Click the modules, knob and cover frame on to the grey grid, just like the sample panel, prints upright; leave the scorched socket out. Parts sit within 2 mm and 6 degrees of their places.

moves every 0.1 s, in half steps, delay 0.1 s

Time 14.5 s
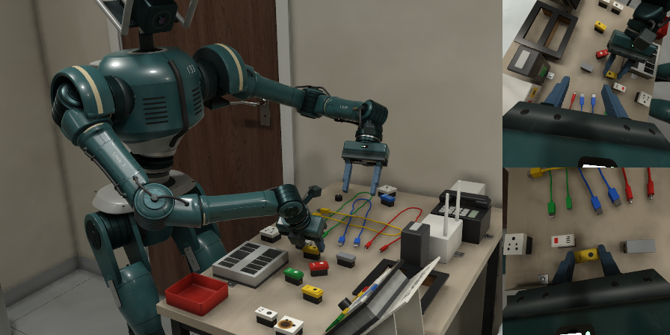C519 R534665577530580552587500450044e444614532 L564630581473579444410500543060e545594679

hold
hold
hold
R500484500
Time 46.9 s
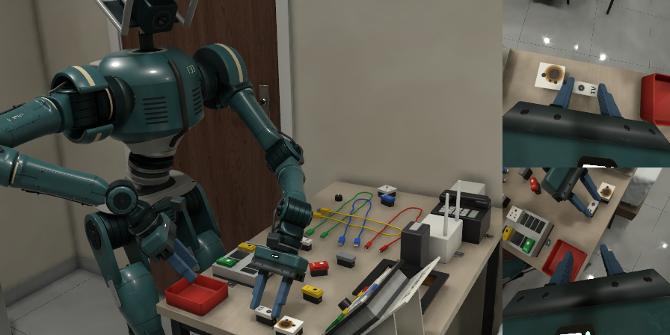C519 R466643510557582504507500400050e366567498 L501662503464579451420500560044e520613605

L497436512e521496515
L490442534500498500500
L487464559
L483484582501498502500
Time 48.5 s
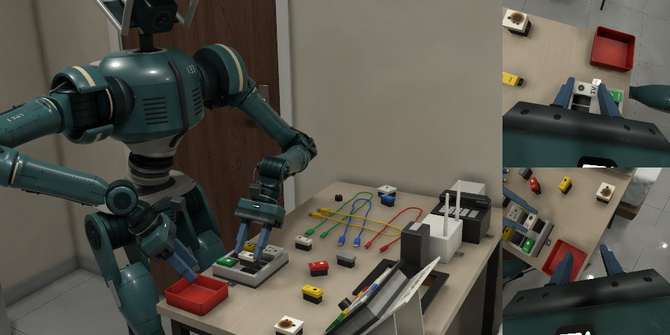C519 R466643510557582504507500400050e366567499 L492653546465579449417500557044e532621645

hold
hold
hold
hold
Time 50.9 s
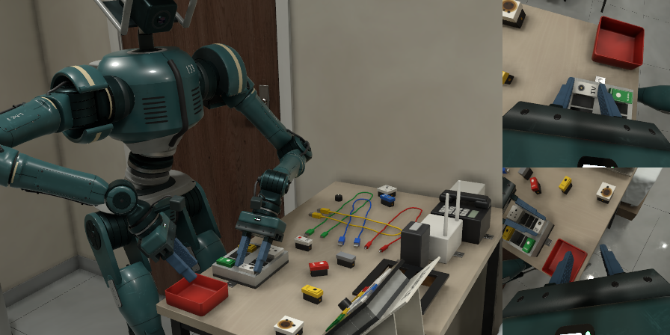C519 R466643510557582504507500400050e366567498 L492661546465577447417501556044e529624648

L500510503
L498504501
hold
hold
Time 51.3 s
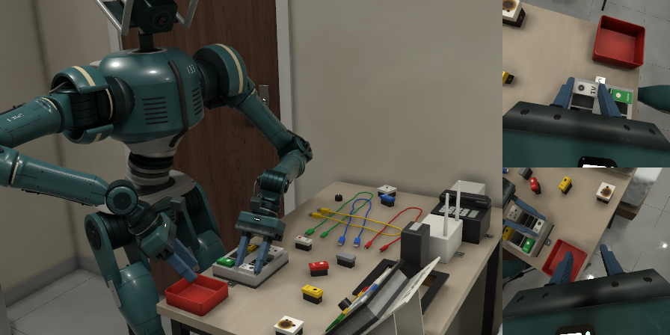C519 R466643510557582504507500400050e366567498 L492661546466578448417501556044e529624647

L500500500
L500498500504500499510
hold
hold
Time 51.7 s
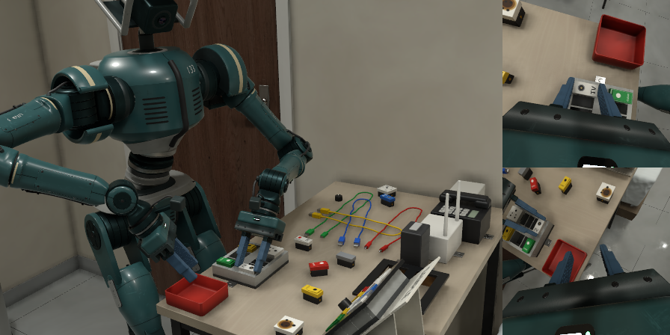C519 R466643510557582504507500400050e366567498 L492661546466579449417500556052e529624647

hold
L500500500
hold
hold
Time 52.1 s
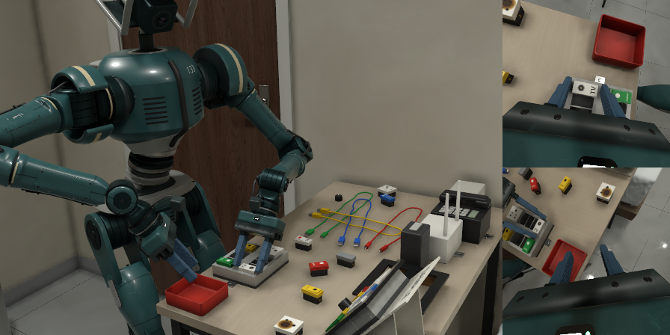C519 R466643510557582504507500400050e366566499 L492661546466579449417500556054e529624646

L500486500
L502470499
L509456496
L519454489500502500504
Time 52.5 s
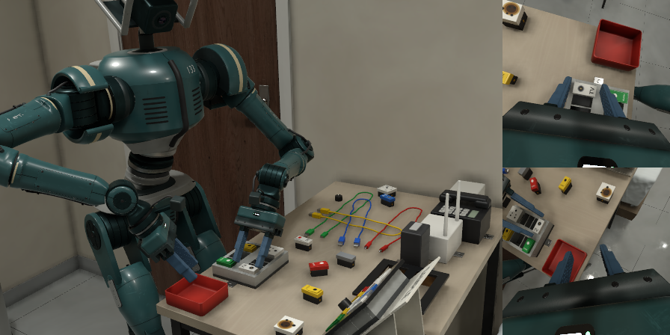C519 R466643510557582504507500400050e366567498 L493655546466579449417500556054e531622645

L543468474500506500500
L568486457502508499500
L587498446502508499500
L595500440502508499500
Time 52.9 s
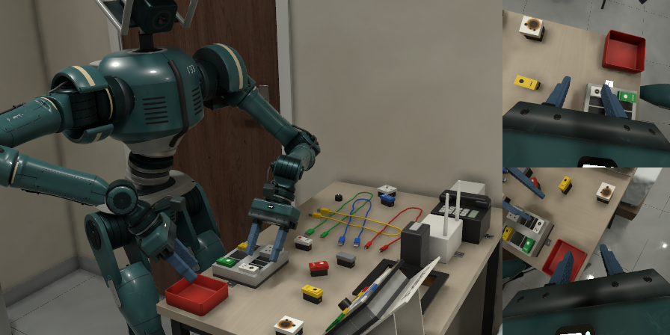C519 R466643510557582504507500400050e366567498 L505651538464580451420500560058e535617638

L598504440502510499500
L595508443502510499500
L579518452502508499500
L557524466
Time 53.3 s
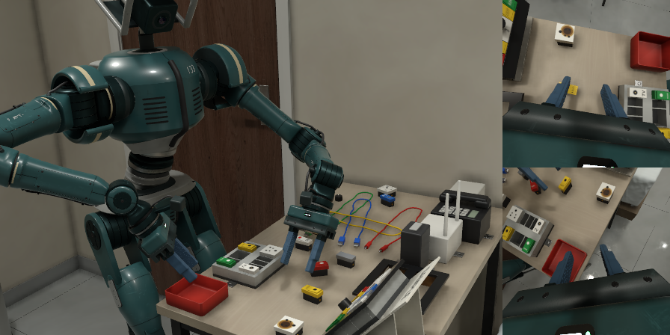C519 R466643510557582504507500400050e366567498 L524653526461580455424499565058e536611625

L531524482500502497500
L512518493
L503512500
L500506500
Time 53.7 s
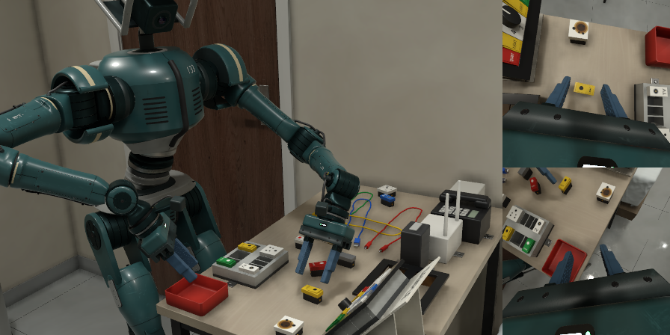C519 R466643510557582504507500400050e366567498 L528656523461581455425500566058e535610621

hold
hold
hold
L499506498
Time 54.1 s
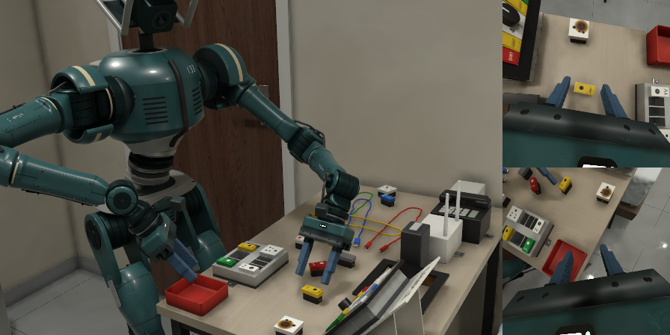C519 R466643510557582504507500400050e366567498 L528657523461581455425500566058e535610621

L497514500
L497528500
L499534498
L500532500
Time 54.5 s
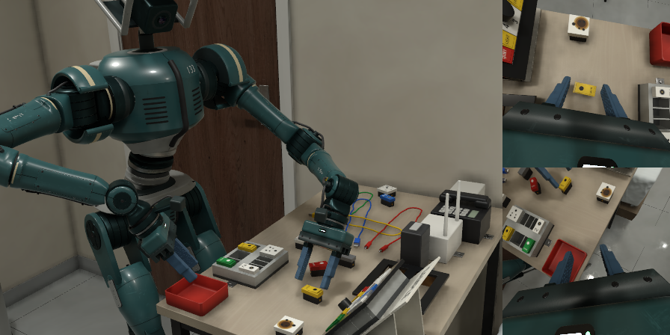C519 R466643510557582504507500400050e366567498 L528661523461581455424500566058e534612621

L500520500
L500510500500502500500
hold
hold
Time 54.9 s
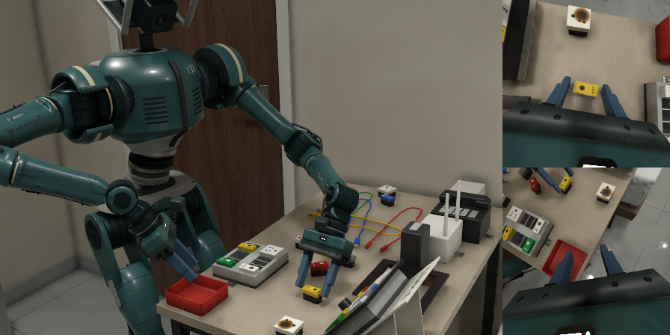C519 R466643510557582504507500400050e366567498 L528664523461581456425500566058e533612620

L500498500500500500460
L500500500500500500460
L500500500500500500460
L500500500500500500460
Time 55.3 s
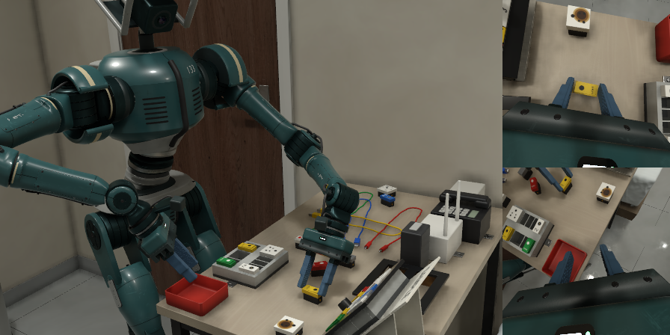C519 R466643510557582504507500400050e366567498 L528664523461581456425500566044e533612620

L500500500500500500490
L500500500500500500490
L500500500500500500490
hold
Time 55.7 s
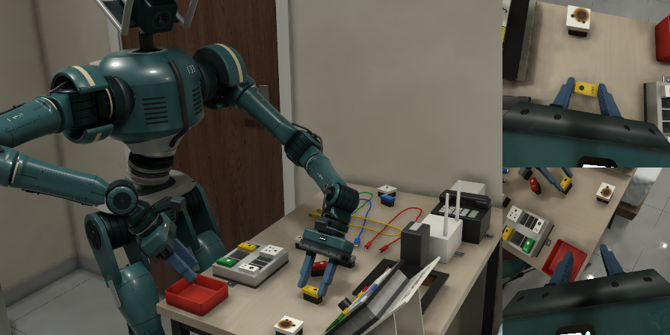C519 R466643510557582504507500400050e366567498 L528664523461581456425500566044e533612620

hold
hold
hold
L500486500
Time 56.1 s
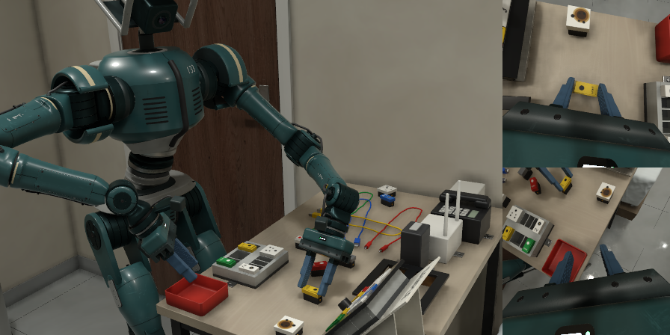C519 R466643510557582504507500400050e366567498 L528664523461581456425500566044e533612620

L500470500
L495446504500498500500
L486434511e514494519
L467444527500498500500
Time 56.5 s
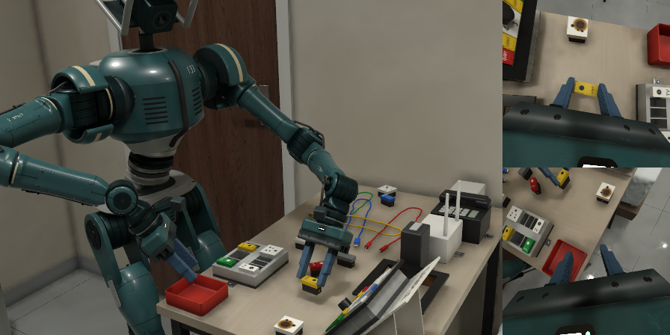C519 R466643510557582504507500400050e366566498 L526654524461581455424500566044e536610622

L446466542500496500500
L428484558501494502500
L417494566500494503500
L414500568498494501500
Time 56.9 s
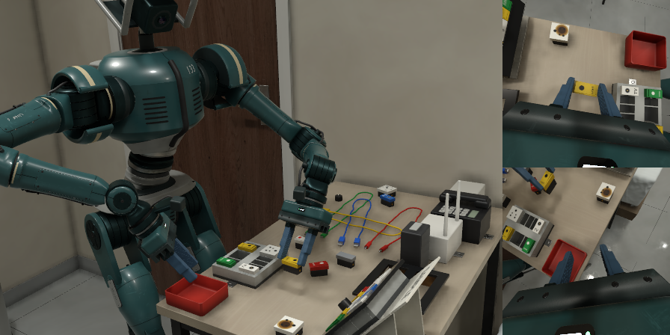C519 R466643510557582504507500400050e366566498 L513650535463581454422500563044e537614635

L413500567500494500500
L413498567501494502500
L413498567501494502500
L415500567500494500500
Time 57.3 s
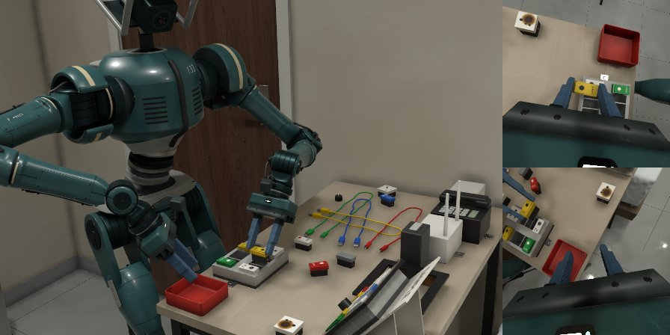C519 R466643510557582504507500400050e366566498 L495650549465581452419500559044e535618646

L423502561498494501500
L440506547
L461510531501498502500
L479512515
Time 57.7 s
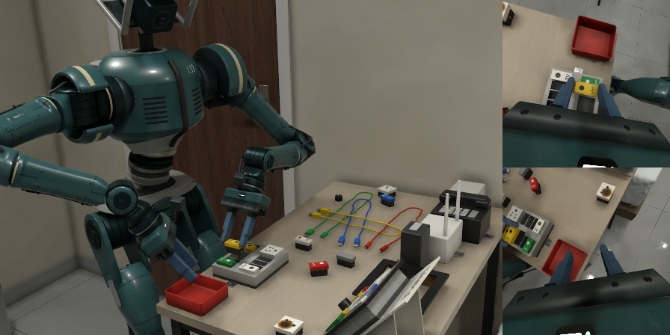C519 R466643510557582504507500400050e366566498 L482651559466580451417500556044e531622653

L494510505
L500506500
hold
hold
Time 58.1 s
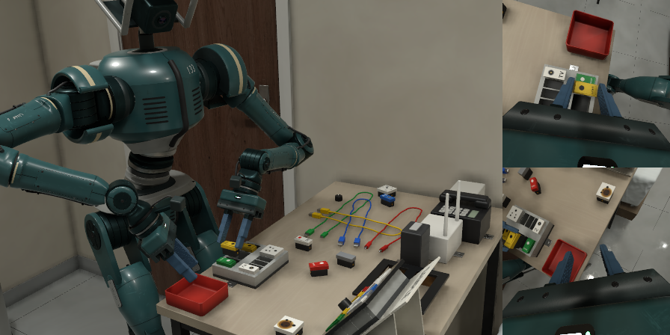C519 R466643510557582504507500400050e366566498 L482652560466581451417499556044e530622654

hold
hold
hold
hold
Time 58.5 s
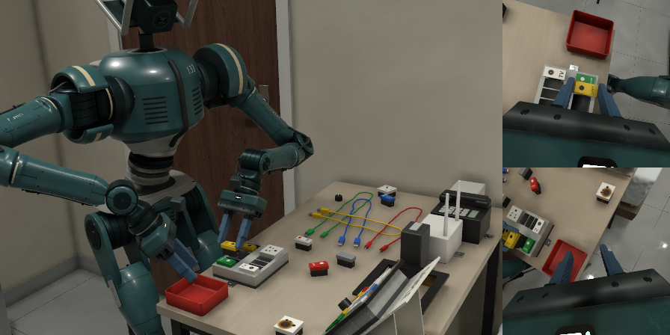C519 R466643510557582504507500400050e366566498 L482652560466581451417499556044e530622654

L500510500
L498518501
L498524501
L498522501
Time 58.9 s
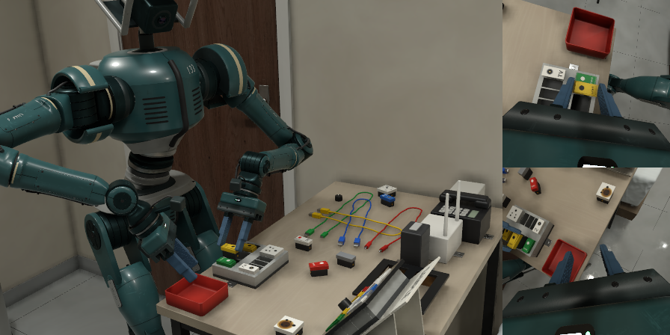C519 R466643510557582504507500400050e366566498 L481655560466580451417499556044e530623655

L500522500
L500520500
L500518500
hold
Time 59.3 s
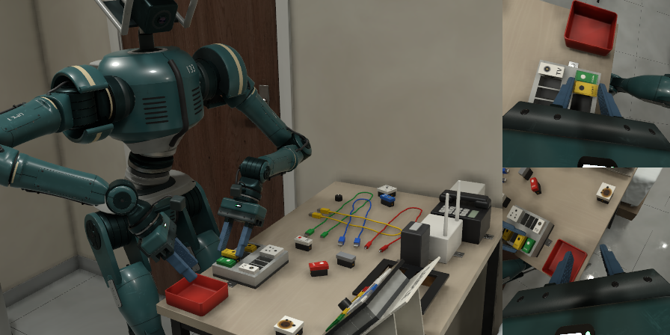C519 R466643510557582504507500400050e366566498 L482658560466580451417499556044e529623656

hold
hold
L500516500
L500526500
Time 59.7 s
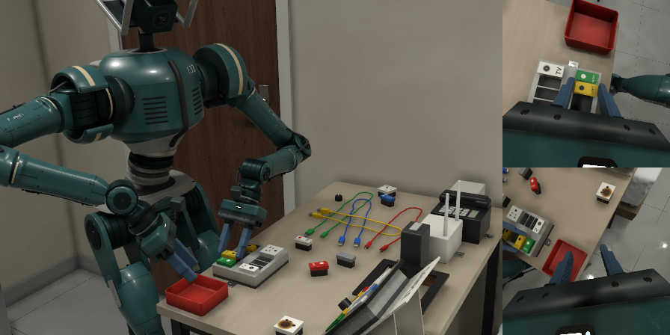C519 R466643510557582504507500400050e366566498 L482659560466580451417499556044e529623656

L501536502
L501544504
L501542504
L502536506
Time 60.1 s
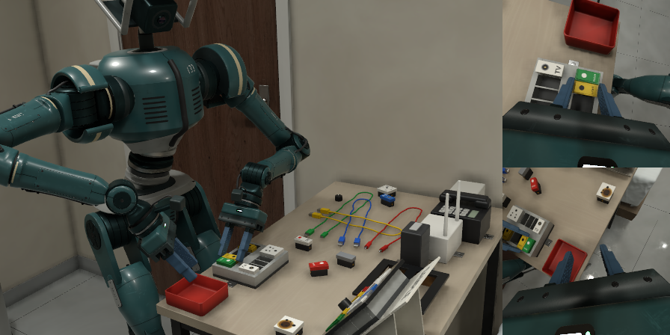C519 R466643510557582504507500400050e366566498 L482661560465579449417500556044e528623658

hold
hold
L501526504
L500514503
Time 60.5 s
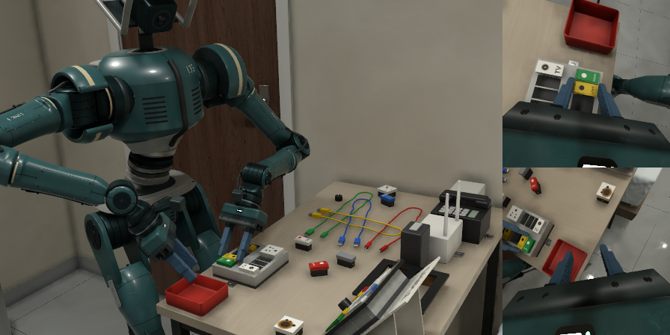C519 R466643510557582504507500400050e366567498 L482661560465579449417500556044e528624658

L500508503
L500502500
hold
hold
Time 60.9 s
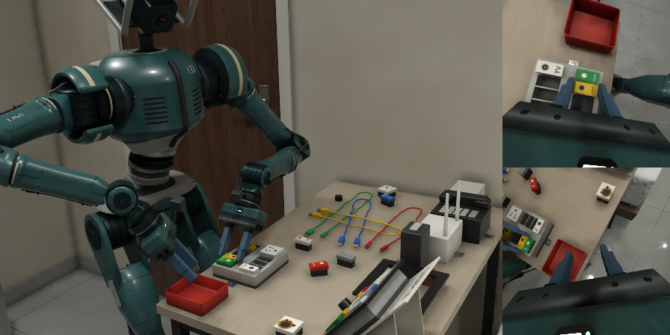C519 R466643510557582504507500400050e366567498 L482661560466580450417500556044e528624657

hold
L500500500
L500498500503500500510
hold
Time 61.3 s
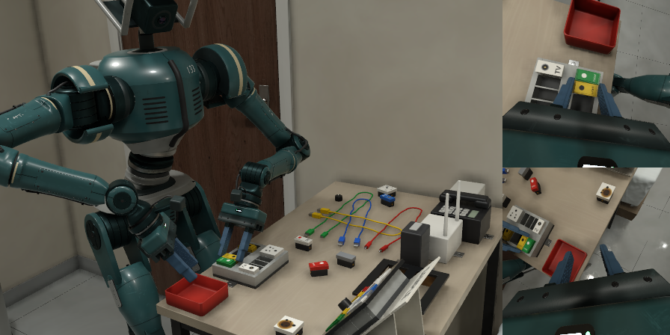C519 R466643510557582504507500400050e366566499 L482661560466580450417500556047e528624657

hold
hold
hold
hold
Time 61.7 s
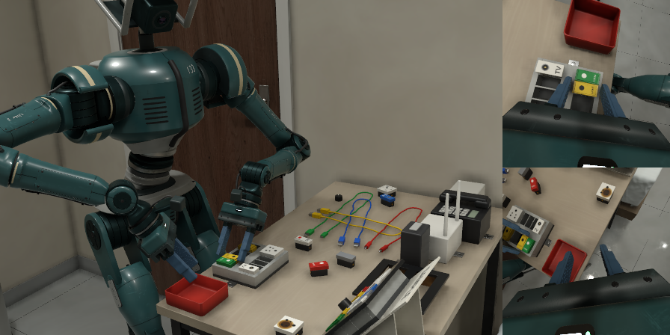C519 R466643510557582504507500400050e366566498 L482661560466580451417499556054e528624656

L500488500
L500474500
L504458499500498500500
L513454498500494500503
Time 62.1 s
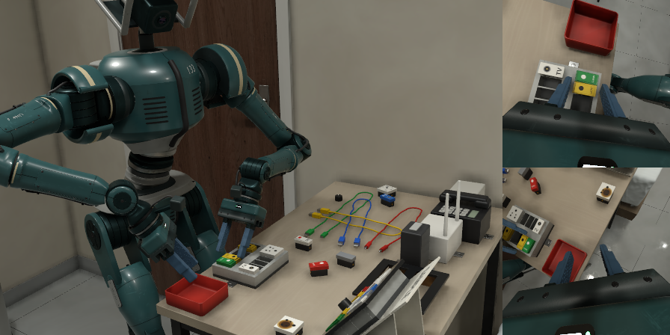C519 R466643510557582504507500400050e366566498 L482656560466580451417499556054e529623655

L538466494502486499500
L562484489502478499500
L582496487502470499500
L594500486502466499500
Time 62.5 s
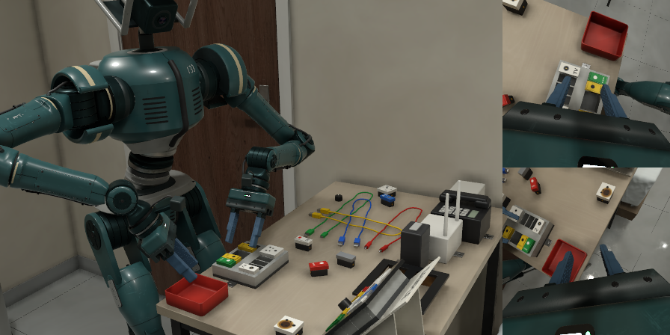C519 R466643510557582504507500400050e366566498 L493651558474581448410499543057e532620656

L601500485502464499500
L603500484502464499503
L603502484503462498500
L601502485503462498500
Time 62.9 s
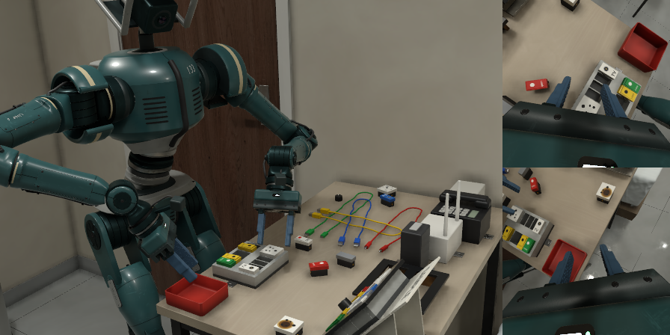C519 R466643510557582504507500400050e366566498 L514651555489582444402499518060e534618658

L597504486502464499500
L592510487502466499500
L574518490502472499500
L551524492502482499500
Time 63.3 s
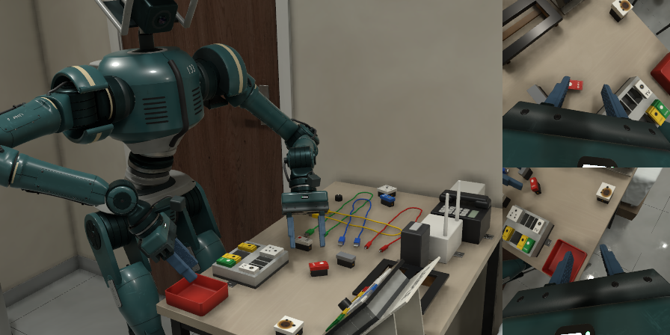C519 R466643510557582504507500400050e366566498 L533653552503583444400499494060e535618657

L526522495502490499500
L509516498
L500510500
hold
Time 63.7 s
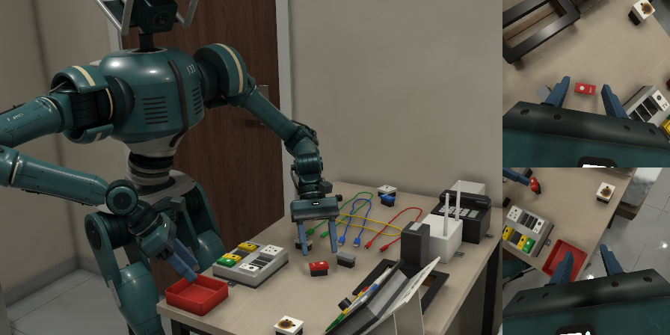C519 R466643510557582504507500400050e366566498 L536657552505583445401500490060e534618656

L500500500
hold
hold
L499506498
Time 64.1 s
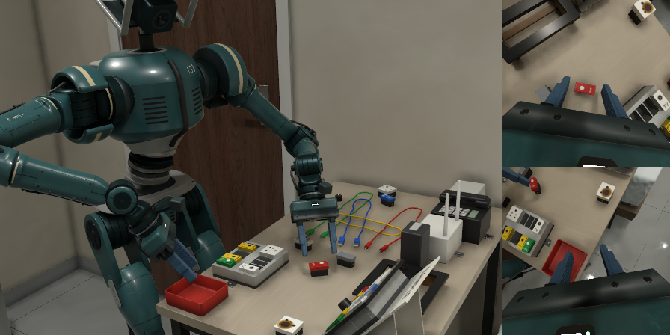C519 R466643510557582504507500400050e366566498 L536657552505583445400500490060e534618656

L496514498
L497526500
L498534501
L498532501
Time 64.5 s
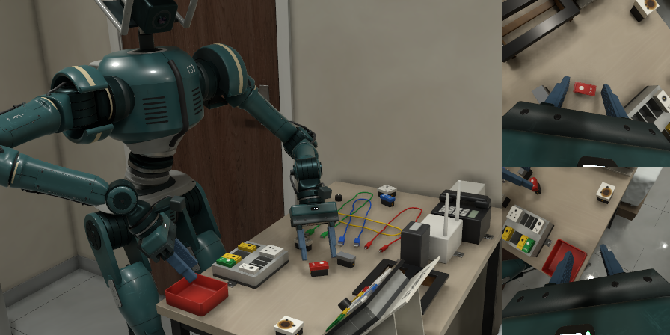C519 R466643510557582504507500400050e366566498 L536661551506583445401500490060e533620656

L497522500
hold
hold
hold
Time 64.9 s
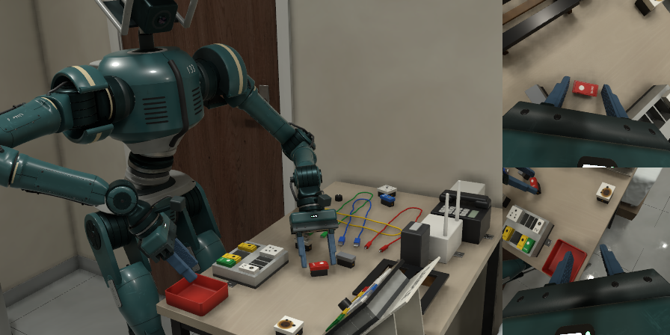C519 R466643510557582504507500400050e366566498 L536664551505583445401500490060e532620656

L500500500500500500460
L500500500500500500460
L501500502500500500460
L501500502500500500460
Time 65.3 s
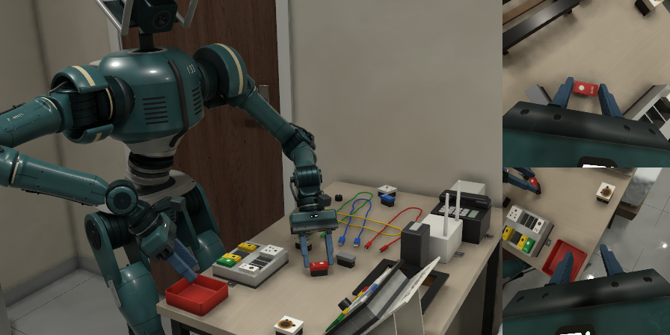C519 R466643510557582504507500400050e366566498 L536664551505583445401500490044e532620656

L500500500500500500490
L499500498500500500490
L500500500500500500490
hold
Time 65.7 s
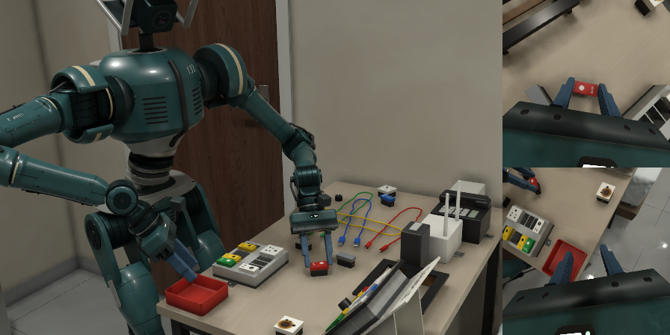C519 R466643510557582504507500400050e366566498 L536664551505583445400500490044e532620656

hold
hold
hold
hold
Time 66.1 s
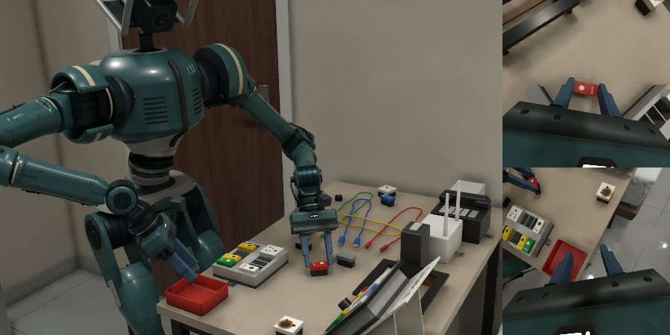C519 R466643510557582504507500400050e366566498 L536664551505583445400500490044e532620657

L500486500
L499470498
L494446499500502500500
L484434499500506500500
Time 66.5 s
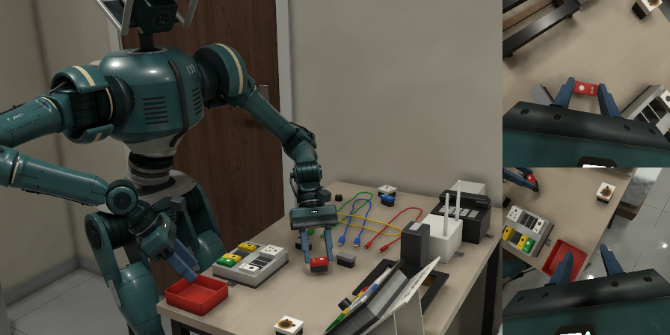C519 R466643510557582504507500400050e366566498 L535658551505583445400500491044e534619656

L461444501500514500500
L435464503500522500500
L416484510500532500500
L405494516498536501500
